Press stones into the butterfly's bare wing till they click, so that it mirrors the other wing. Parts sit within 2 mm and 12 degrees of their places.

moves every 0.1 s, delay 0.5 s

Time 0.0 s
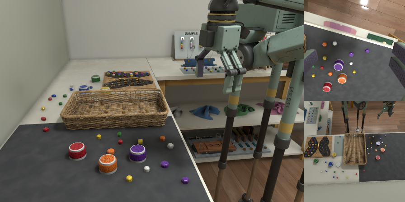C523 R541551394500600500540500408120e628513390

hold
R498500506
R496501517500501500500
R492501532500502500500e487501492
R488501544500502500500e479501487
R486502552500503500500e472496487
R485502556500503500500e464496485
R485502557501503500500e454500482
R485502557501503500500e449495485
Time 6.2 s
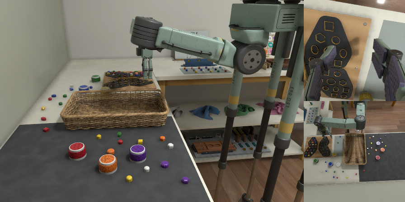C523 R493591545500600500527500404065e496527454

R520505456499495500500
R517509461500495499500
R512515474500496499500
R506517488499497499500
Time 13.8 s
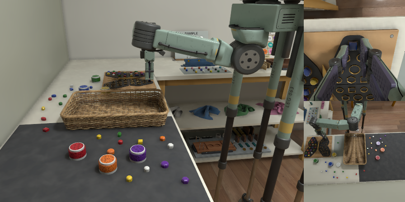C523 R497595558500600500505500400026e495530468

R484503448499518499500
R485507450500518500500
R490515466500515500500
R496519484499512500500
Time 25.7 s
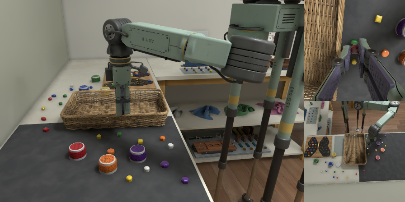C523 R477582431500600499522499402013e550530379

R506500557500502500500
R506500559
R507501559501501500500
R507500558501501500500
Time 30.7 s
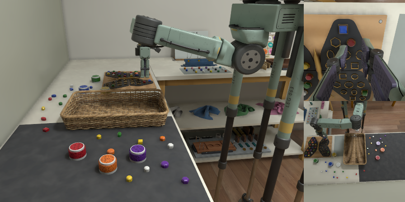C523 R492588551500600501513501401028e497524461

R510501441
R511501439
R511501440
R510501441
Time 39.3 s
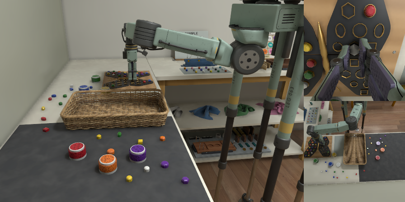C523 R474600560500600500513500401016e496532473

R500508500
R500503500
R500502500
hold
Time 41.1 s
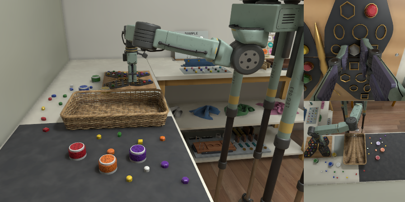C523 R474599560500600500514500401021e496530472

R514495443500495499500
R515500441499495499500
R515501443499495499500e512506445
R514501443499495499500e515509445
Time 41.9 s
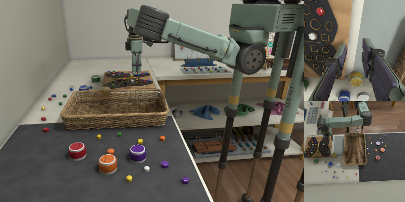C523 R483581526499600500527500404028e502519435

R514501443499495499500
R514500443499495499500
R515500443500495500500
R515500443500495500500
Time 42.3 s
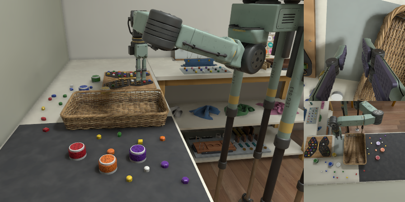C523 R489581503500600501534501406028e513521412

R514501443499495499500
R514500443499495499500e556501469
R514500443500495499500e559500474
R514500443500495500500
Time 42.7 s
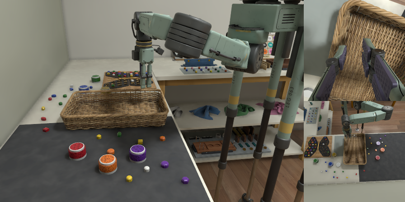C523 R494581482500600500540500408028e525522397

R514501443499495500500
R514504444499495500500
R514509444499495499500
R512522453500495499500
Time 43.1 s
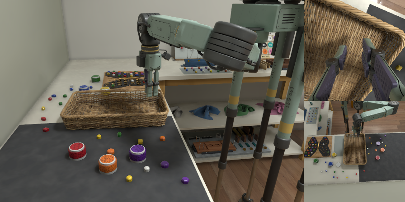C523 R500582459500600500546500411028e547525381

R509533461499495499500
R506536477499495500500
R503530490
R500517499499498500500
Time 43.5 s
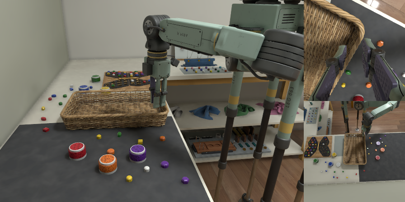C523 R506582432499600501554501416028e576531372

hold
hold
R500500500
R500502500
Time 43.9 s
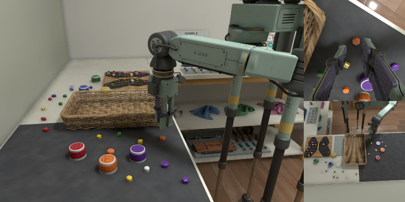C523 R510595419500600500559500419028e586539371

R501508500
R501514500501501500500
R501516500
R500514500
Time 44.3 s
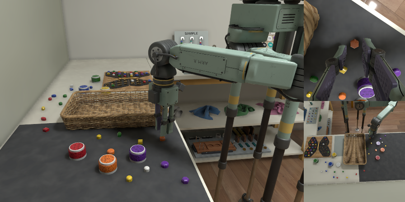C523 R510597419500600500560500420028e586539371

R500508500
R500504500
hold
hold
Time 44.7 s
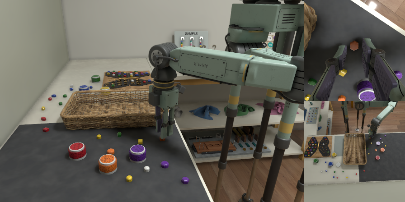C523 R510601419500600500559500420028e586542370

R500499500499500500472
hold
R500500500
hold
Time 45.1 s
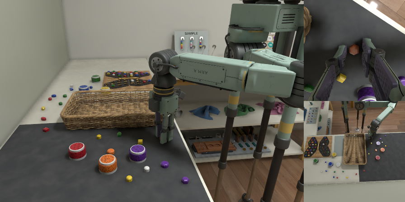C523 R510604419500600500559500420028e586543370

hold
hold
hold
hold
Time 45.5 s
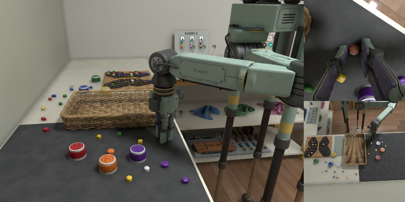C523 R510604419500600500559499420022e586543370

R500489501501501500500
R499476502501502500500
R496461509500503500500
R492454519500505500500
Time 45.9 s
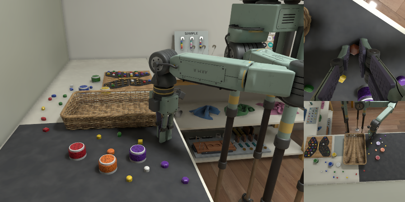C523 R510604419500600500559499420016e586543370

R486459532500506500500
R482470543500505500500
R478482552500505500500
R477491556500505500500
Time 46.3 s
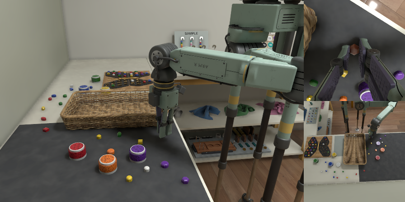C523 R509596420500600500557500418016e585538371

R477497557501506500500
R478500556501506500500
R477500556501506501500
R477500556500505501500
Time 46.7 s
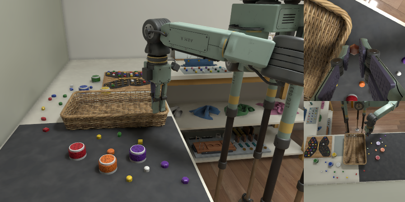C523 R503582436500600499551499414016e567529374

R477500556500505501500
R477501555501505500500
R476500556501506500500
R477500556501506501500
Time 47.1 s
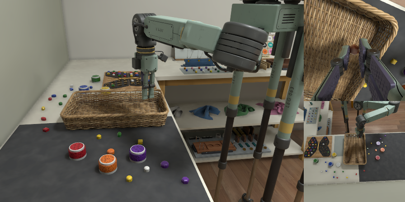C523 R493581459501600500544499410016e542524384

R477500555500505501500
R477500554500505501500
R477500555501505501500
R477500556501506501500
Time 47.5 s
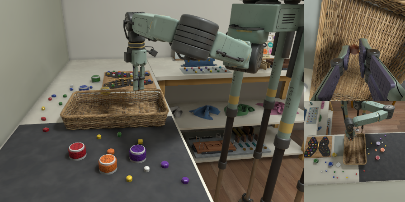C523 R484581482501600500537499407016e521522401

R476501556501506501500
R477501554500505501500
R477503554500505501500
R477507554501506501500
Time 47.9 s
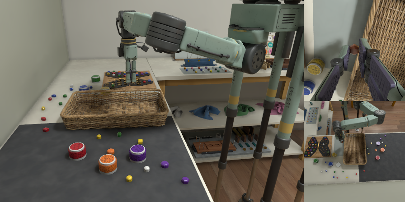C523 R476581502501600499531499405016e510522416

R479521546501506501500
R483533538501505501500
R489536522500504501500
R495530509500504501500
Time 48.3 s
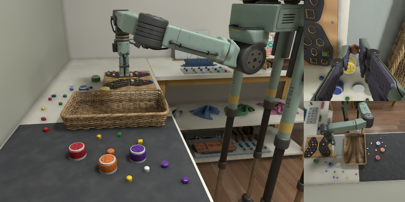C523 R465582529501600499522499402016e498524445

R498518501
hold
hold
hold
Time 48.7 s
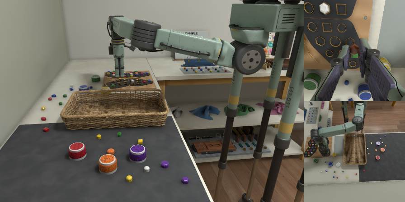C523 R459592545501600499515499401016e495532462

R499505499
R499510499
R499512499
R500509499
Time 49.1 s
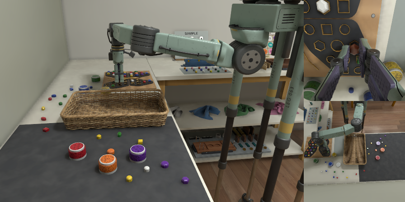C523 R458597545500600500513500401016e495534462

R500511500
R500513500
R500513499
R500512499
R500508499
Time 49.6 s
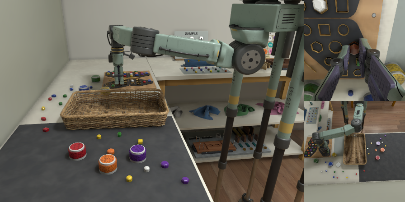C523 R458600545500600500513500401016e494536462

R500503499
R500502499
hold
hold
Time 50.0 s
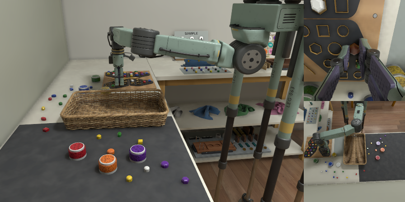C523 R458601545500600500513500401016e494536462

R500502499500500500510
R500502499500500500505
hold
hold
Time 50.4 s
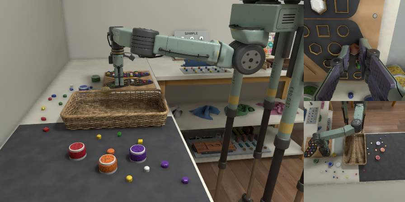C523 R458601545500600500513500401016e494536462

hold
hold
R500489500
R500476498500500500505
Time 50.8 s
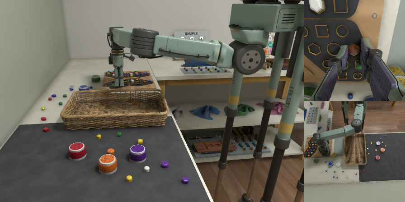C523 R458602544500600500513500401022e494536462

R502462490
R505457479500501500500
R509463465
R512475453
R514488445500501499500
R515495442
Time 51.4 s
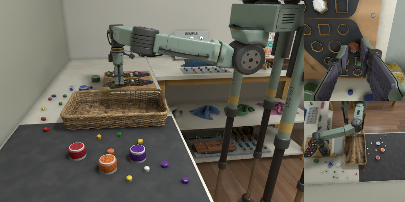C523 R458595544500600500513500401023e495532460

R515500441
R515501441
R515501441499501499500
R515501442
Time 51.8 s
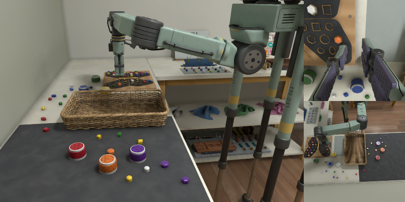C523 R462583531499600500512500401027e497526448

R515501442
R515501443500501499500e534500455
R515501441
R514500443500501499500
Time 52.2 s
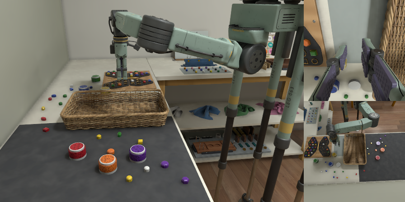C523 R468581505499600501511501401027e507524419

R514501441
R515501442499501499500
R515500442499501500500
R514500444
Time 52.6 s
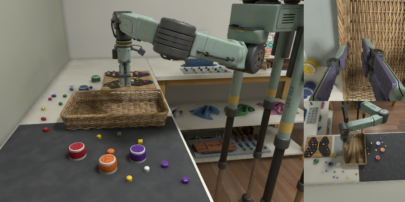C523 R474581481499600501509501400027e521525400

R514500442500501499500
R514501443
R514504444
R514509444499501500500
